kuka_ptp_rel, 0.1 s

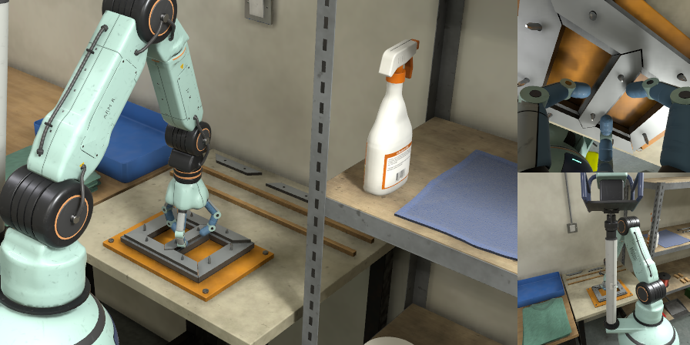R joints -31 28 125 -3 20 100, 313 216 42, -3 5 -100, 40 -92 -5, 51, tips 0 -27 138, 30 22 136, -29 21 136. Torso joints 273. Base. Camera -280 -1295 1059, 40 79 -47, 89 -45 1

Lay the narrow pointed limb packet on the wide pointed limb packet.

PTP_REL {A1 0.37, A2 -0.11, A3 0.04, A4 0.14, A5 0.06, A6 -0.50}
GRIP(35.3)
